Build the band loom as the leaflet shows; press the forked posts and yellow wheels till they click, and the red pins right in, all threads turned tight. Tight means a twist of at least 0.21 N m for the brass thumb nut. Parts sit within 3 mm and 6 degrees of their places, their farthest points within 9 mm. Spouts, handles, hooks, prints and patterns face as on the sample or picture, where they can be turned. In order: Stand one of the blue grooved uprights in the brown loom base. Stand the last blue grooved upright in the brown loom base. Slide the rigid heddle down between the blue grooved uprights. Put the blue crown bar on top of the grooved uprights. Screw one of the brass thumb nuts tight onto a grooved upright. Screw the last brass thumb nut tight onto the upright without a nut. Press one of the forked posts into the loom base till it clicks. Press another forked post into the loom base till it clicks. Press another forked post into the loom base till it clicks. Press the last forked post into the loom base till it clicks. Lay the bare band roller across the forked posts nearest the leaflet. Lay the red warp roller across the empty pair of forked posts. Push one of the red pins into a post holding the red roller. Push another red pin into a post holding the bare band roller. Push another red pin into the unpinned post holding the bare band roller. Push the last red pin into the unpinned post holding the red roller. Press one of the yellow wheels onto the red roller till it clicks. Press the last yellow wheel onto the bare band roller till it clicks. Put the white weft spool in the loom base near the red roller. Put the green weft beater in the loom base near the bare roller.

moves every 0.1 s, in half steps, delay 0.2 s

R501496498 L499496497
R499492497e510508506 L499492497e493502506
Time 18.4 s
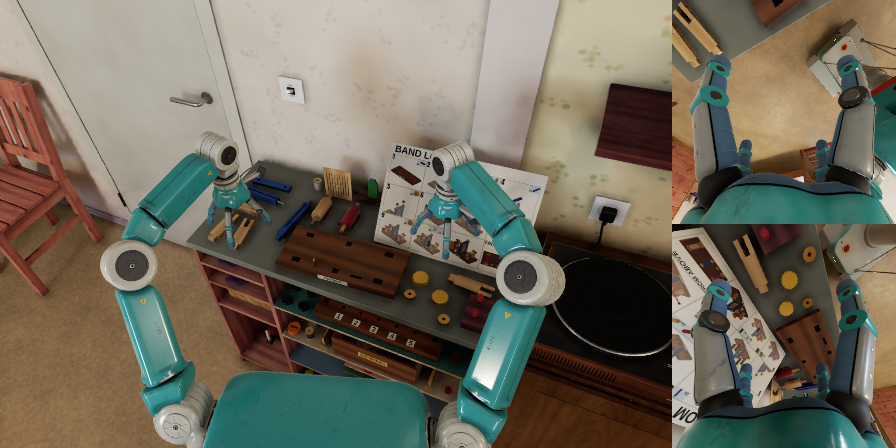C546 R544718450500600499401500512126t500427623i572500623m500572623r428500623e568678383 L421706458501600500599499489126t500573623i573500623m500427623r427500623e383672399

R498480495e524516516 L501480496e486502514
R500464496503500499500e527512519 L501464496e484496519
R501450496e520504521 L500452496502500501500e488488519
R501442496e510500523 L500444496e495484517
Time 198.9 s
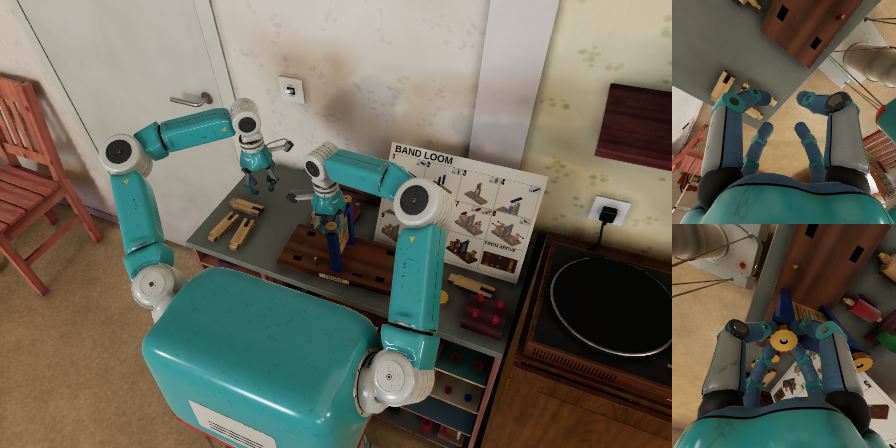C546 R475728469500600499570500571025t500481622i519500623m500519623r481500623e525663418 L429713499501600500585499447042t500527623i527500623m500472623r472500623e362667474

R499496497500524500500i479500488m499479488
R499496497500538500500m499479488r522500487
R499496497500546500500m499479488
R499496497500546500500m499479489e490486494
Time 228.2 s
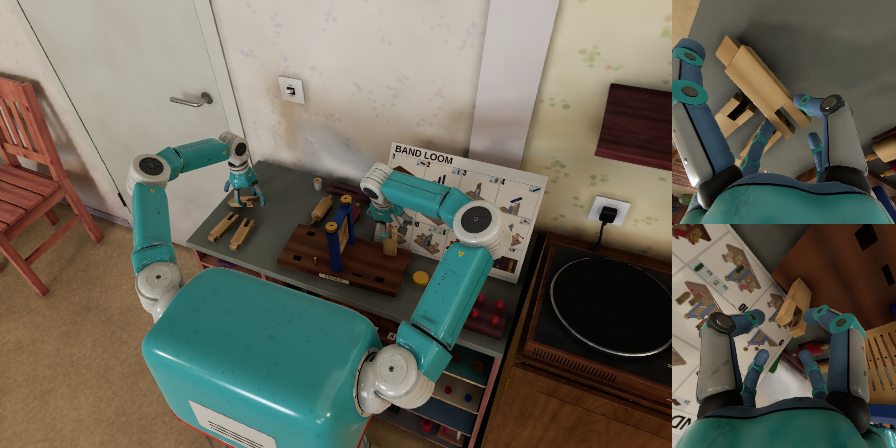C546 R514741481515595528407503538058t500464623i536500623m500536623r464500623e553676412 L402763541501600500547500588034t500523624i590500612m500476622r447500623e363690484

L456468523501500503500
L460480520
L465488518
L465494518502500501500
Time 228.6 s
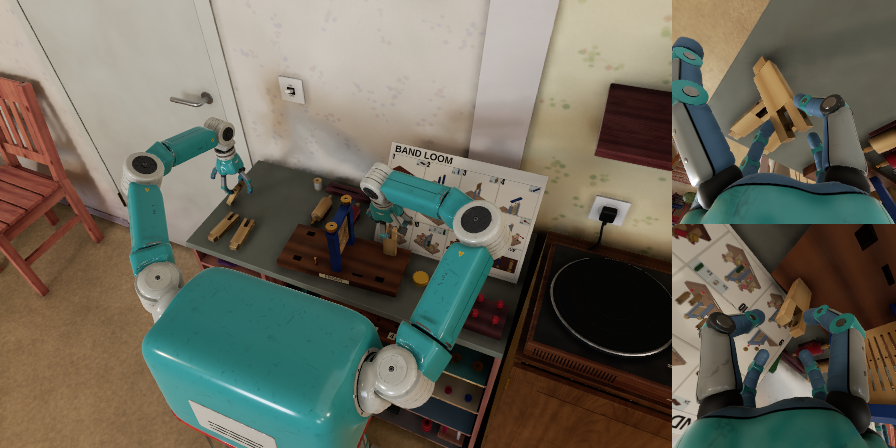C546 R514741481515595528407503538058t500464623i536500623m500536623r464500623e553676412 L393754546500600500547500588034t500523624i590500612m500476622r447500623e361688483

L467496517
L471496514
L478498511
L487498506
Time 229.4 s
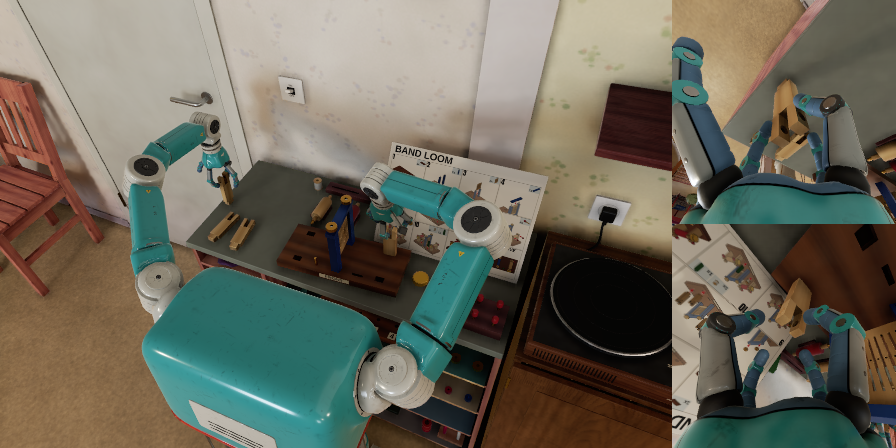C546 R514741481515595528407503538058t500464623i536500623m500536623r464500623e553676412 L382753552499600501547500588034t500523624i590500612m500476622r447500623e361690484

Li468500511r512500500
Li471500509r512500500
Li481500503r512500500
Li485500501r512500500
Li487500500r512500500
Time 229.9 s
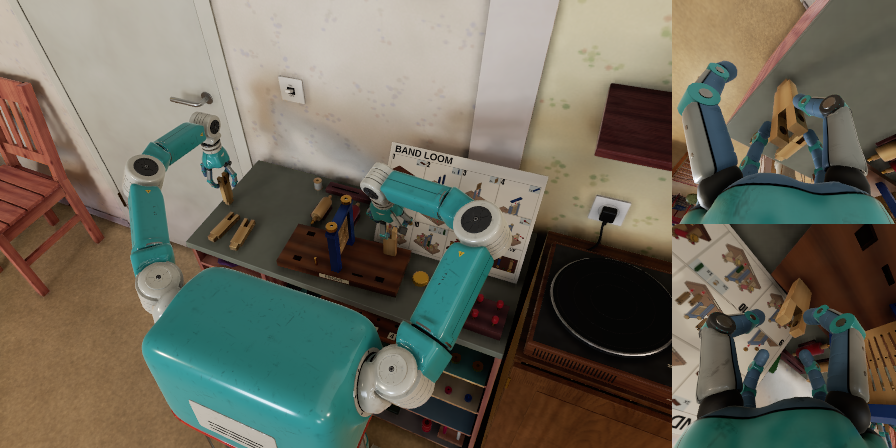C546 R514741481515595528407503538058t500464623i536500623m500536623r464500623e553676412 L382753552499600501547500588035t500522624i563500622m500474623r457500623e361690484

Li488500500r512500500
Li488500500r512500500
Li488500500r512500500
Li488500500r512500500
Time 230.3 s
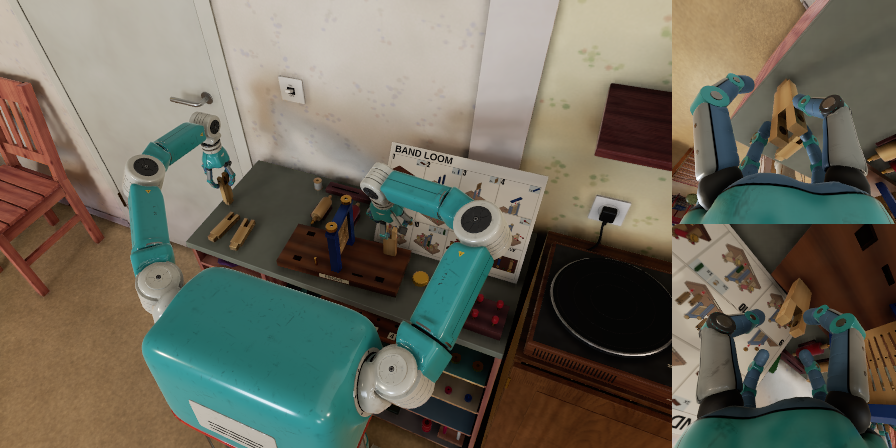C546 R514741481515595528407503538058t500464623i536500623m500536623r464500623e553676412 L382753552499600501547500588035t500522624i547500623m500474623r470500623e361690484

Li488500500r513500500
Li488500500r506500500
Li488500500r506500500
Li488500500r504500499
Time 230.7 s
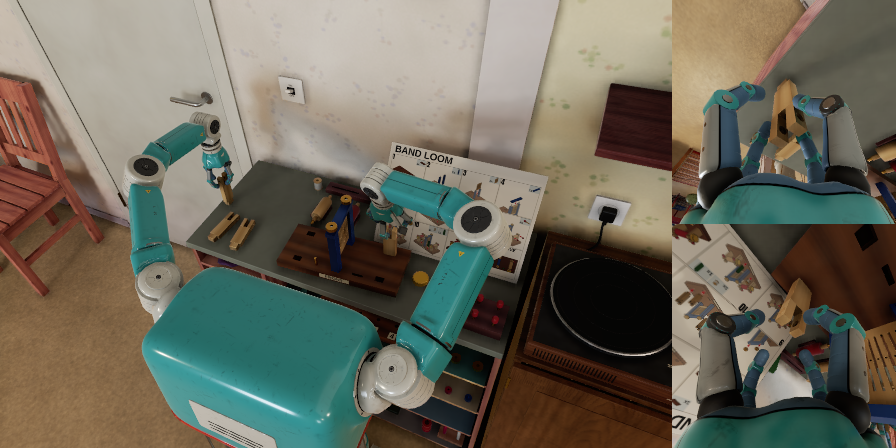C546 R514741481515595528407503538058t500464623i536500623m500536623r464500623e553676412 L382753552499600501547500588035t500522624i533500623m500474623r483500624e361690484

Li488500500
Li487500500
Lt500487494i486500492m500517493r517500490
Lt500480489i479500484m500528485r527500481
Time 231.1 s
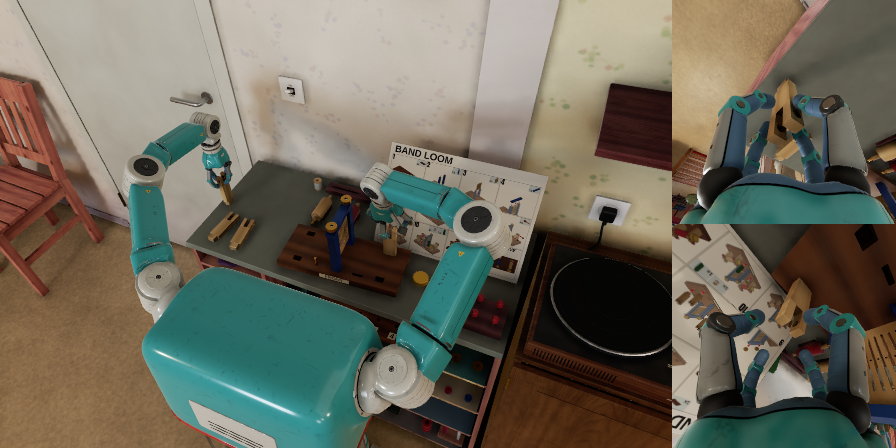C546 R514741481515595528407503538058t500464623i536500623m500536623r464500623e553676412 L382753552499600501547500588035t500522624i520500624m500474623r488500624e361690484

Lt500478488i481500484m500529484r527500480
Lt500475485i482500486m500531481r521500482
Lt500472482i478500483m500535477r523500479
hold
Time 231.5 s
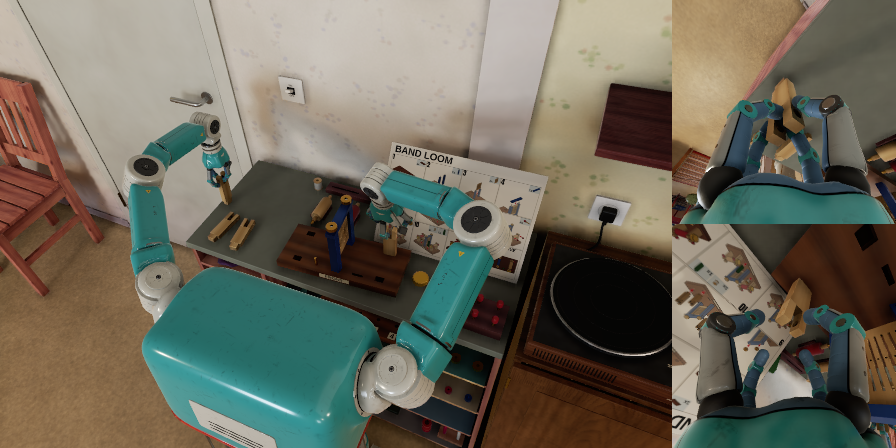C546 R514741481515595528407503538058t500464623i536500623m500536623r464500623e553676412 L382753552499600501547500588030t500521623i508500617m500477622r500500617e361690484

hold
L501484498
L501470496500502500500
L513458490500508500500
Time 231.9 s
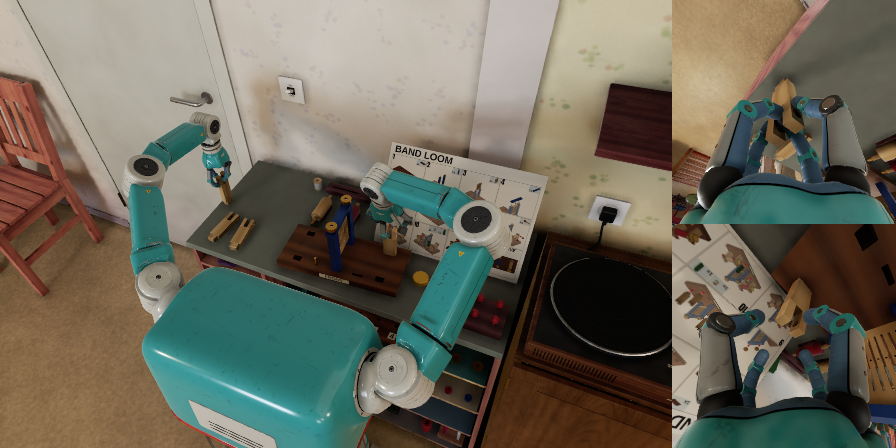C546 R514741481515595528407503538058t500464623i536500623m500536623r464500623e553676412 L382753552499600501547500588029t500520623i508500617m500477622r501500616e361690484

L528454479500516500500
L548456465500530500500
L569460452498542499500
L585468439498552499500e504470491
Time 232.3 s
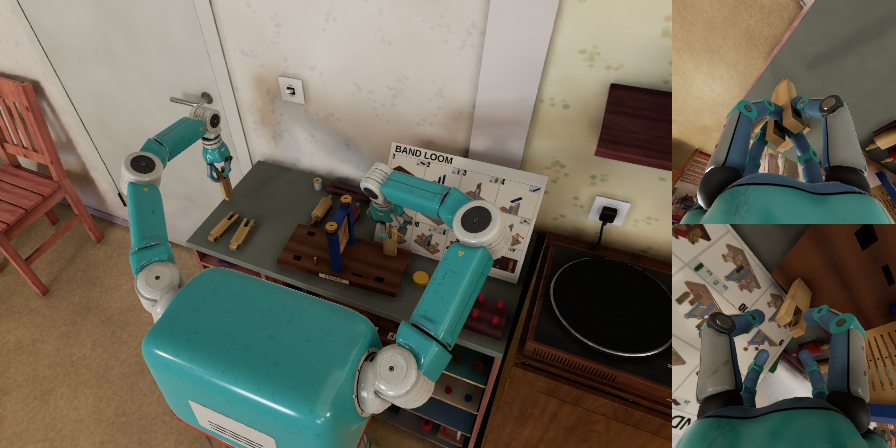C546 R514741481515595528407503538058t500464623i536500623m500536623r464500623e553676412 L384747551499600501551500586029t500520623i508500617m500477622r501500616e360686482

Re496494499 L596476433499558497500e507470492
L601484430499560497500
R498496499 L602490429499560497500
L602496429499560497500
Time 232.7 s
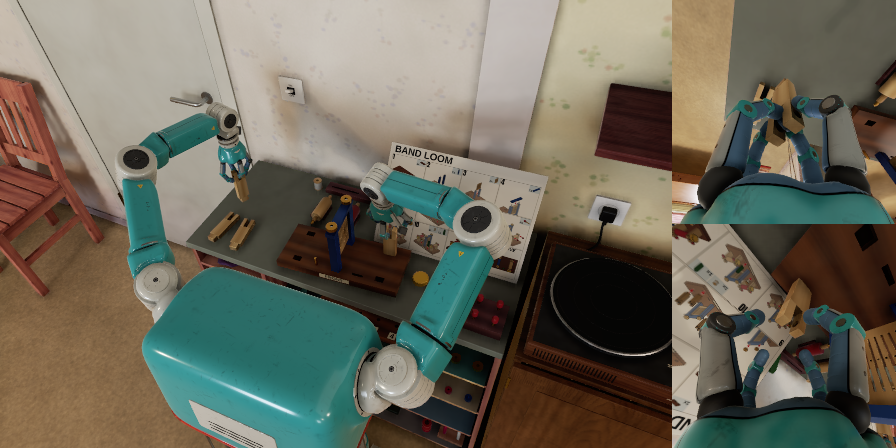C546 R514741481515595528407503538058t500464623i536500623m500536623r464500623e552676412 L401739540499600500576500565029t500520623i508500617m500477622r501500616e361680480

L601498430499560497500
L601504430499560497500
L601508430501560498500e555494507
L596512433501558498500
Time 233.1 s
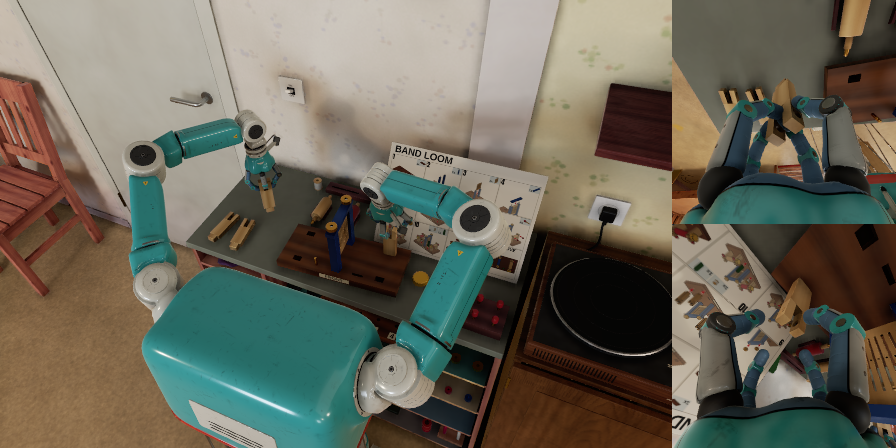C546 R514741481515595528407503538058t500464623i536500623m500536623r464500623e552675412 L426738524501600500598499518029t500520623i508500617m500477622r501500616e368678482

L587514438499554497500
L569514450500544496500
L552512462501532498500
L528504479501516498500
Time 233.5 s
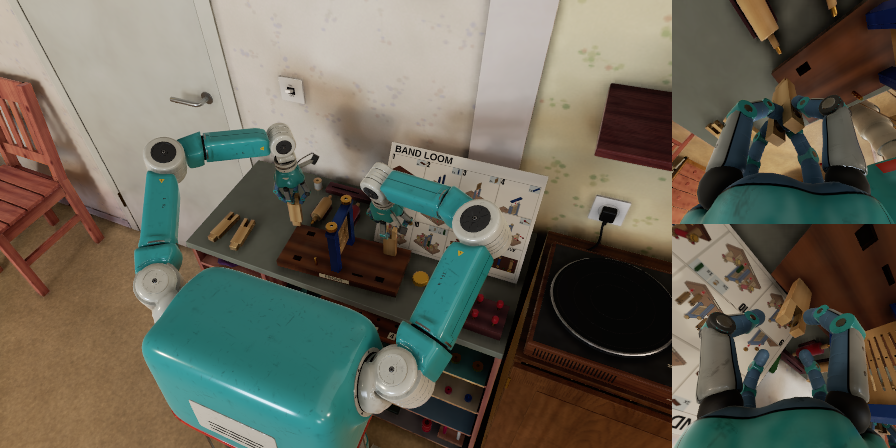C546 R514741481515595528407503538058t500464623i536500623m500536623r464500623e552675412 L446741511502600499598498479029t500520623i508500617m500477622r501500616e380678484

L509498493
hold
hold
L499496497500500500500
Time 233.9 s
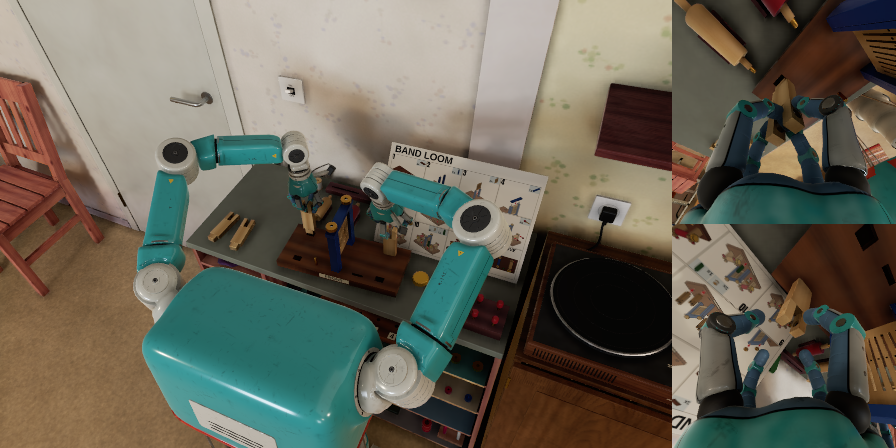C546 R514741481515595528407503538058t500464623i536500623m500536623r464500623e552675412 L455743505503600499592496460029t500520623i508500617m500477622r501500616e385680484

hold
L498498499
L500500500
L499502502
L499504502
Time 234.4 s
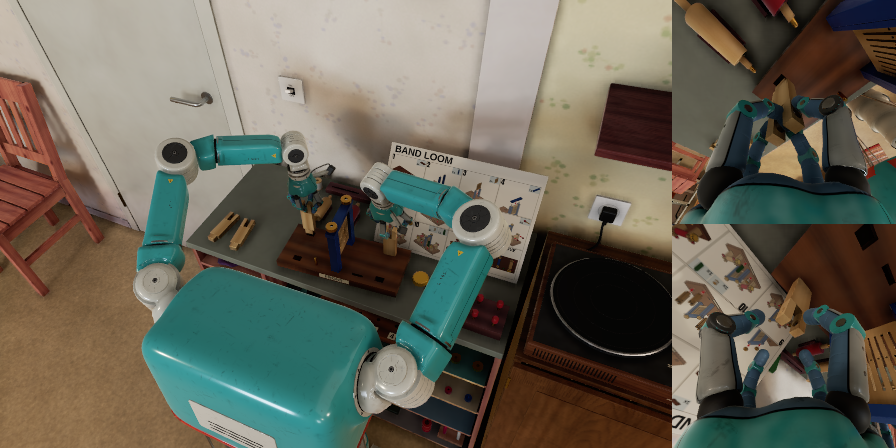C546 R514741481515595528407503538058t500464623i536500623m500536623r464500623e552675412 L455743505504600499592496460029t500520623i508500617m500477622r501500616e385680484

L499504502
L500502500502498501500
L500500500
hold
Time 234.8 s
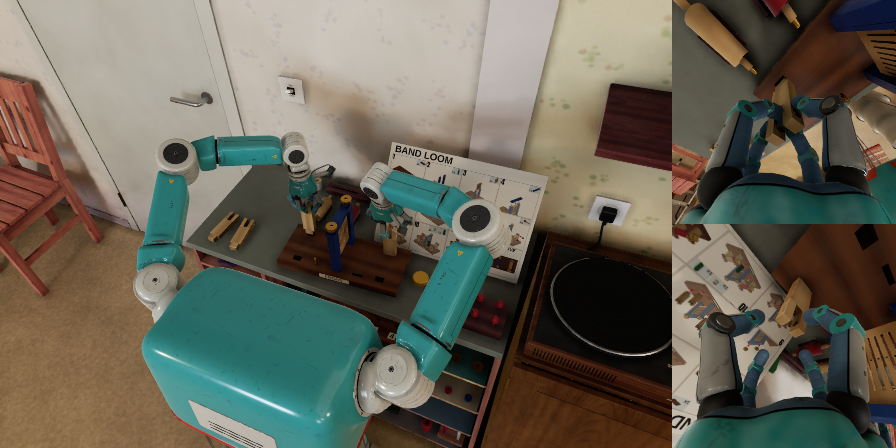C546 R514741481515595528407503538058t500464623i536500623m500536623r464500623e552675412 L455745505504600499592496460029t500520623i508500617m500477622r501500616e385680484

hold
hold
L499500497
L499504497
L498506499
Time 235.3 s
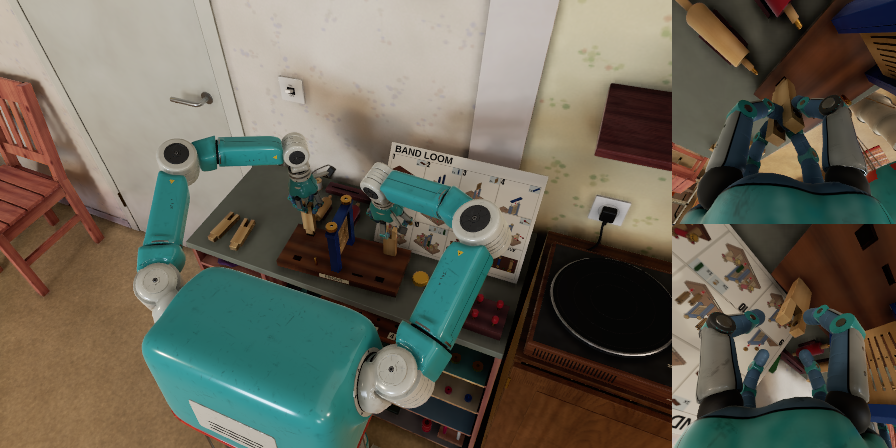C546 R514741481515595528407503538058t500464623i536500623m500536623r464500623e552675412 L455745506503600500592497461029t500520623i508500617m500477622r501500616e386680484

L498508499t500472481m500534478
L499508497
L499510497
L501514498
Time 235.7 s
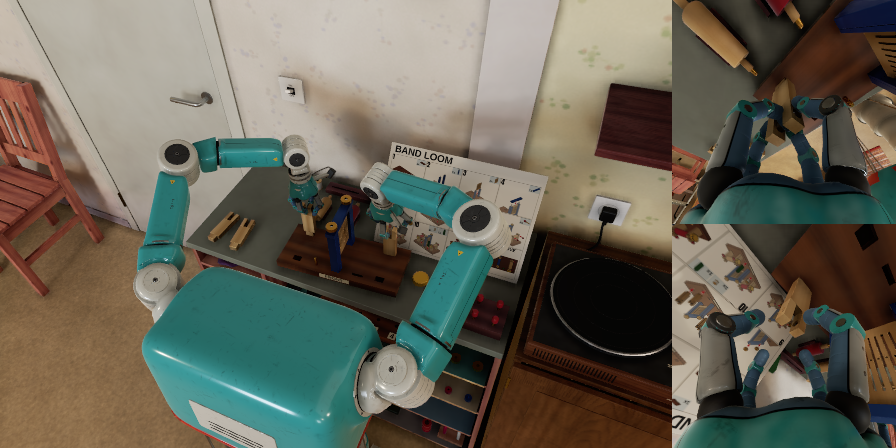C546 R514741481515595528407503538058t500464623i536500623m500536623r464500623e552675412 L455747506503600499592497461029t500520622i508500617m500477622r501500616e386681485

L501518498
L499520497
L499520497
L498522499t500471480i476500480m500536476r523500477
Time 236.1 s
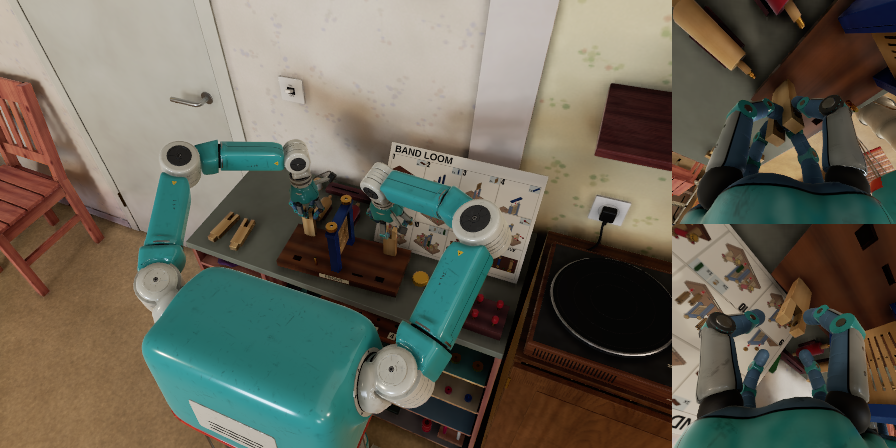C546 R514741481515595528407503538058t500464623i536500623m500536623r464500623e552675412 L455751506503600500592497461029t500520622i508500617m500477622r501500616e386683485

L498526499t500468477i473500476m500540472r526500472
L498524499t500467475i470500471m500543464r529500467
L498522499t500466473i469500468m500544461r529500464
L498512499r529500464
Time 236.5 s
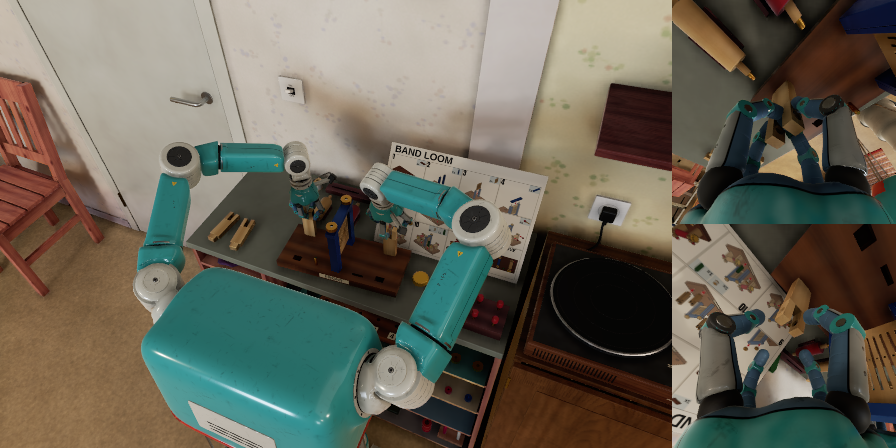C546 R514740481515595528407503538058t500464623i536500623m500536623r464500623e552675412 L455752506504600500592497461029t500519622i509500617m500477621r502500616e386684486

L498502499m500544462
L498500499
hold
hold
hold
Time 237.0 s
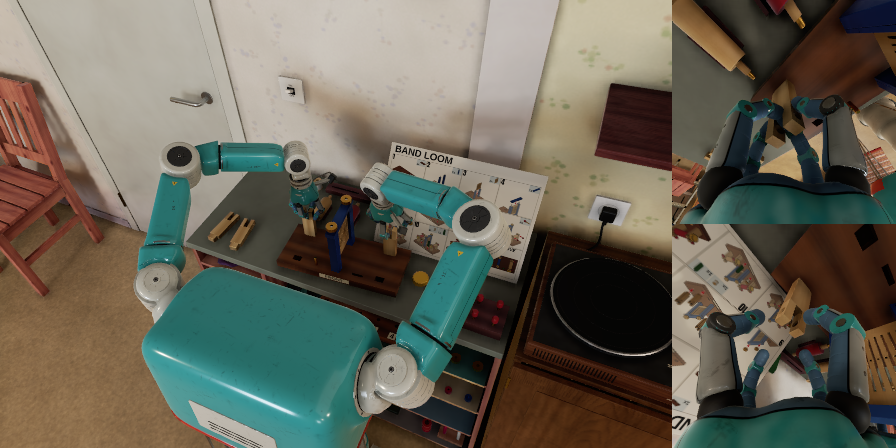C546 R514741481515595528407503538058t500464623i536500623m500536623r464500623e552675412 L455751506503600500592497461029t500519622i508500617m500478621r502500616e386684486

L499496497
L499490497
Lt500467475i471500472m500542465r528500468
L499490497t500471481i476500480m500538473r523500476
Lt500469478i473500476m500540469r526500472
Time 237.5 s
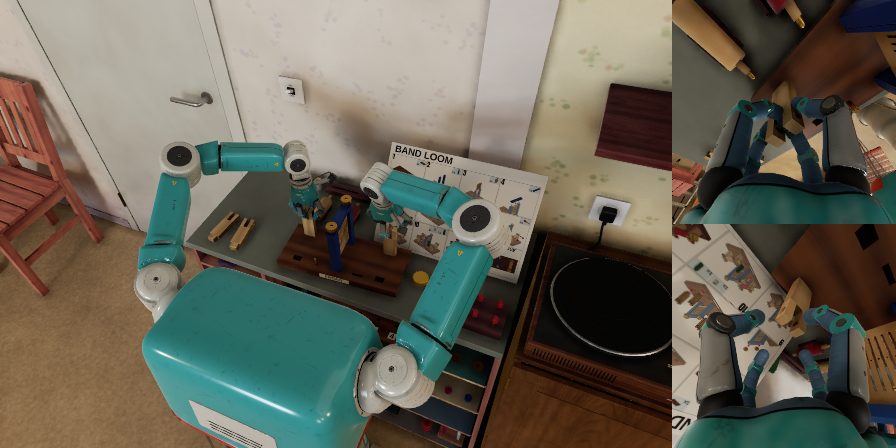C546 R514741482515595528407503538058t500464623i536500623m500536623r464500623e552675412 L455751506503600499592497461029t500520622i508500617m500478621r502500616e386684486

Lt500466475i470500471m500543464r528500467
Lt500472481i474500478m500537473r524500474
L500494500t500489495i490500494m500515494r510500493
L500498500t500501500i501500500m500499500r499500500
Lt500502500i502500500m500498500r498500500
L501500498t500503500i502500500m500497500r497500500
Lt500503500i504500501m500497500r495500501
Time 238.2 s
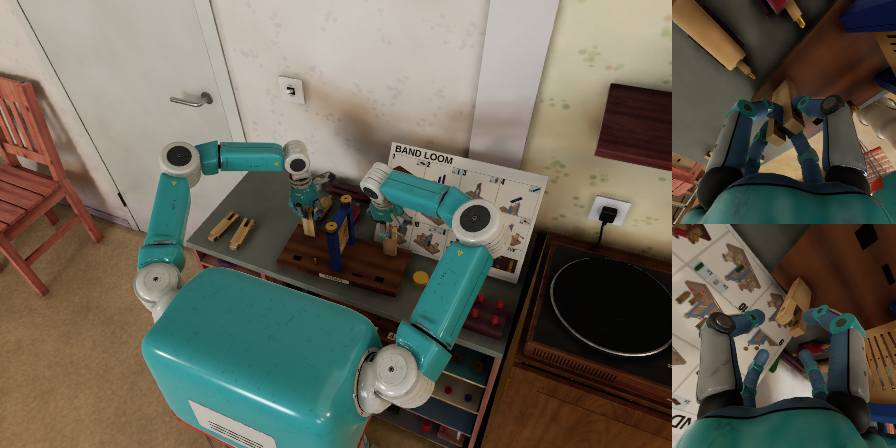C546 R514740481515595528407503538058t500464623i536500623m500536623r464500623e552675412 L455751506503600500592497461031t500521623i510500618m500477622r501500617e386684485

Lt500513500i517500504m500487501r472500505
Li521500504m500486501r459500505
Lt500509500i519500504m500491501r456500503
Li513500502m500498500r475500501
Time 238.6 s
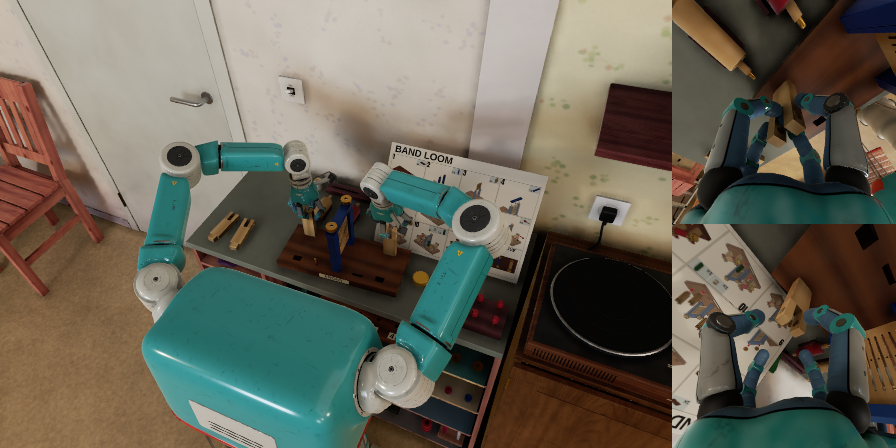C546 R514741481515595528407503538058t500464623i536500623m500536623r464500623e552675412 L455751506503600500592497461038t500525623i512500618m500473622r498500616e386684486

L498496499t500502500i508500501m500500501r494500501
L498486499t500509500i513500500m500493500r496500501
L498474499i511500500m500492500r498500501
L496458499r497500501e497476492
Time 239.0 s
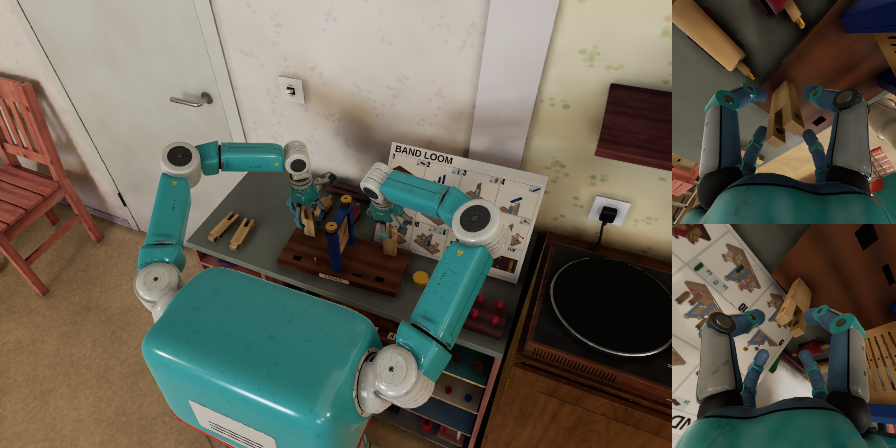C546 R514741481515595528407503538058t500464623i536500623m500536623r464500623e552675412 L455751506503600500592497461059t500536623i534500623m500463623r457500622e386684486

L494446500501502498500
L481438505
L463438513502502501500
L442446522501504503500
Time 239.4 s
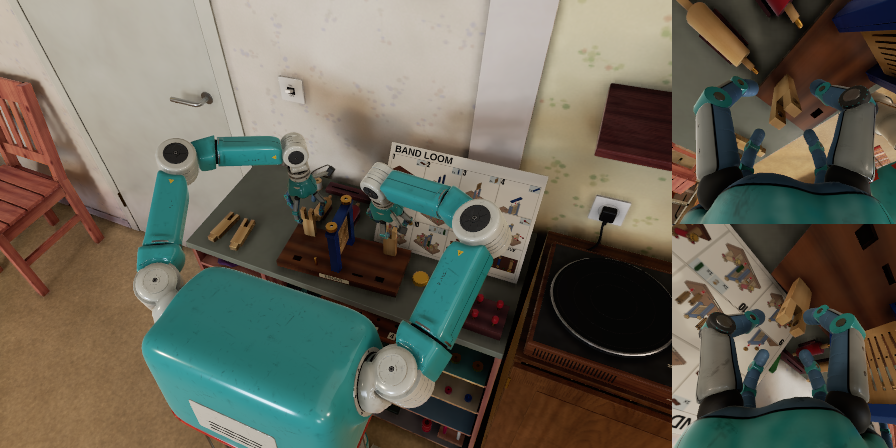C546 R514740481515595528407503538058t500464623i536500623m500536623r464500623e552675412 L455743506504600500592496461075t500544623i544500623m500456623r455500623e385679484

L422458527499504502500
L408480532500504500500
L400500535502504501500
L397520537501506503500e429508484
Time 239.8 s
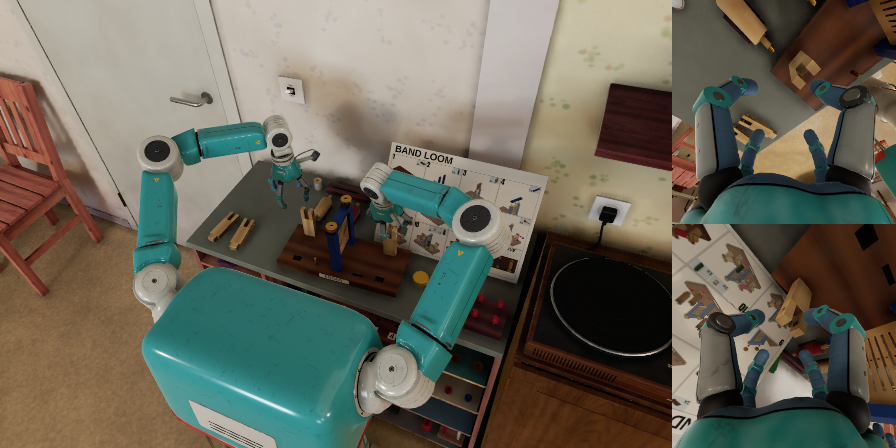C546 R514741481515595528407503538058t500464623i536500623m500536623r464500623e552675412 L445733510503600500591497459076t500544623i544500623m500456623r455500623e375676482

L397532537499506502500
L402542534500504500500
L407554534502504501500
L412562532502506501500
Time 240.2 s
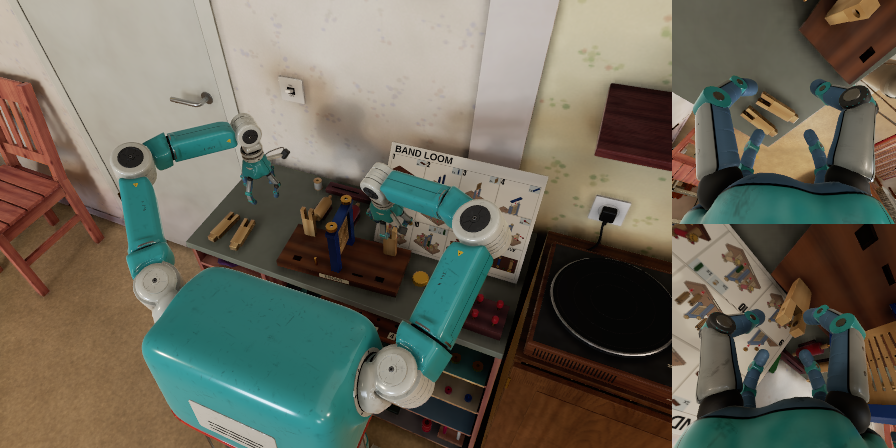C546 R514741481515595528407503538058t500464623i536500623m500536623r464500623e552675412 L420736518502600500589498455076t500544623i544500623m500456623r455500623e359678479

L417568529
L424570528502504501500
L432568525502504501500
L447558520500504500500
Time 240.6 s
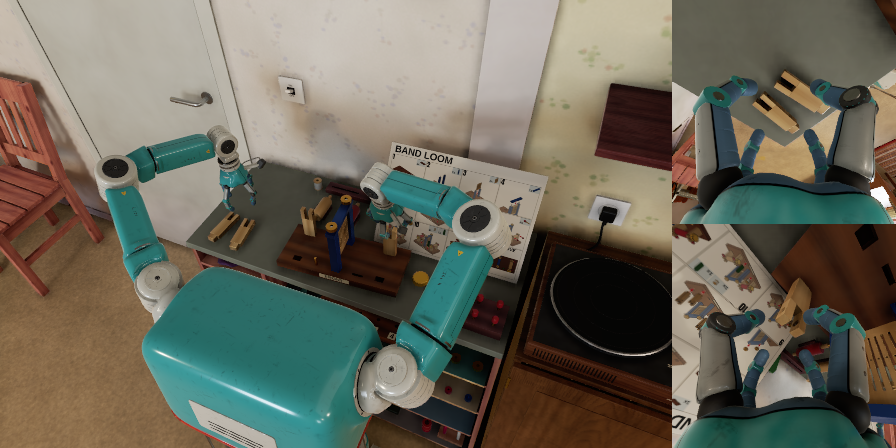C546 R514740481515595528407503538058t500464623i536500623m500536623r464500623e552675412 L401750525502600501588499452076t500544623i544500623m500455623r455500623e348685476

L461546512500502500500
L478526506
L491508501
hold
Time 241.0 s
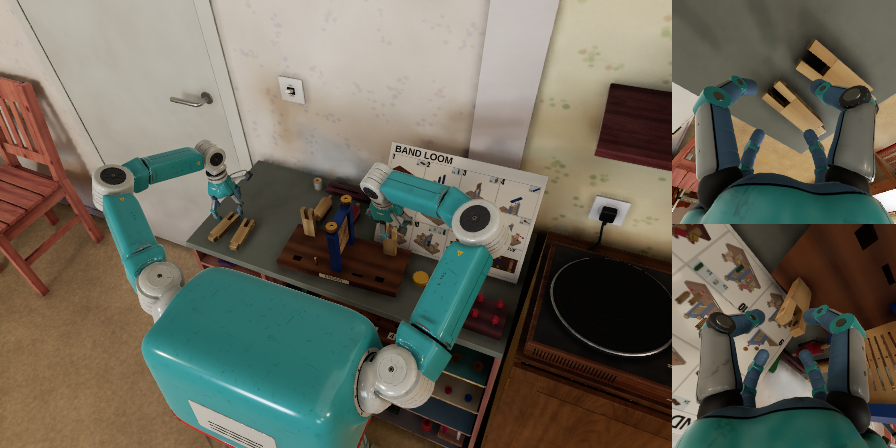C546 R514741481515595528407503538058t500464623i536500623m500536623r464500623e552675412 L388764530502600501586499450076t500544623i544500623m500455623r455500623e343690476

hold
Lt500495500i507500500m500505500r494500500
Lt500484500i509500500m500516500r488500501
Lm500516500r481500498
Lt500489500i504500500r477500495
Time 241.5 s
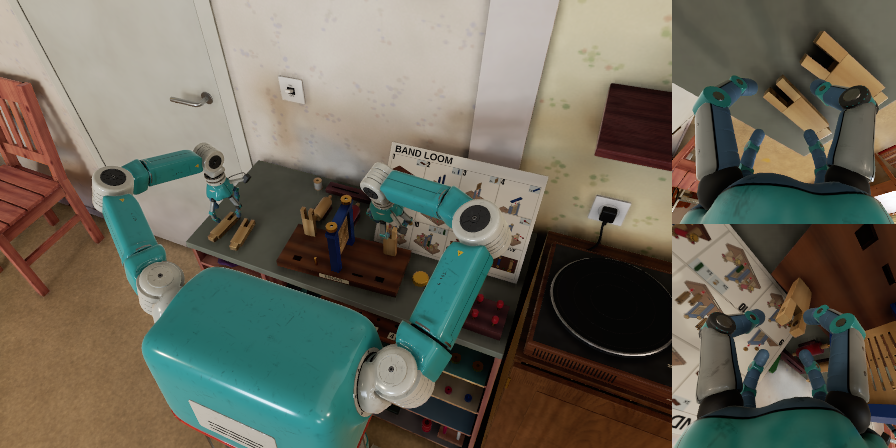C546 R514741481515595528407503538058t500464623i536500623m500536623r464500623e552675412 L387765530501600501586499450074t500544623i545500623m500456623r454500623e343691476

Lr477500493
Lr479500492
Lr484500494
Lr488500495
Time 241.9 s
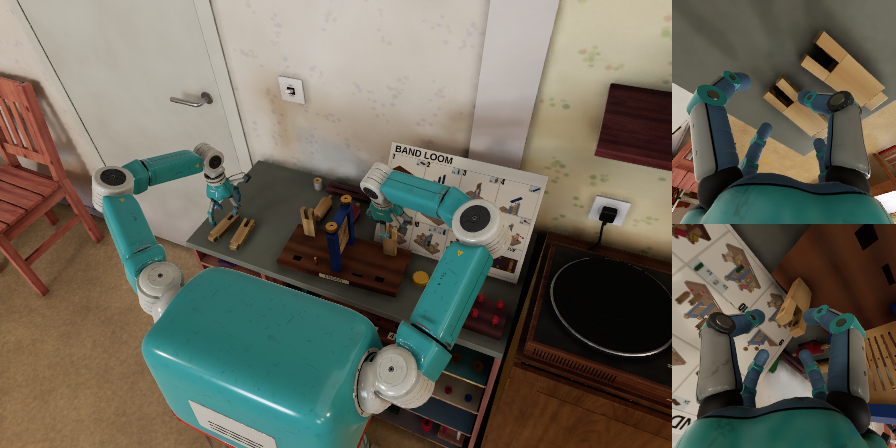C546 R514741481515595528407503538058t500464623i536500623m500536623r464500623e552675412 L387765530501600501586500450044t500529623i553500623m500471623r431500620e343691476

Lr491500496
Lr492500496
Lr492500496
Lr493500495
